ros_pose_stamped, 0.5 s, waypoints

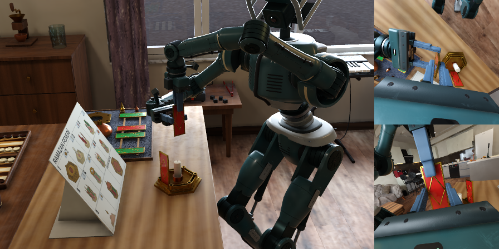R 411 -134 178, 7 99 15, 100 -8 0, 45. L 410 -129 226, -1 1 -100, 9 100 1, 13. Base. Camera 1232 1194 880, -49 -76 -42, -83 56 -3
right_pose: {position: {x: 0.4112, y: -0.1343, z: 0.1780}, orientation: {x: -0.479, y: -0.444, z: -0.555, w: 0.515}}
right_gripper: {position: 0.0447}
left_pose: {position: {x: 0.4098, y: -0.1294, z: 0.2262}, orientation: {x: -0.046, y: -0.999, z: -0.005, w: 0.004}}
left_gripper: {position: 0.0131}
base: {forward: 0.0000, left: 0.0000, turn_left: 0.000}

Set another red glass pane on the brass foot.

right_pose: {position: {x: 0.4111, y: -0.1343, z: 0.1781}, orientation: {x: -0.479, y: -0.444, z: -0.555, w: 0.515}}
right_gripper: {position: 0.0347}
left_pose: {position: {x: 0.4105, y: -0.1293, z: 0.2268}, orientation: {x: -0.046, y: -0.999, z: -0.005, w: 0.003}}
left_gripper: {position: 0.0001}
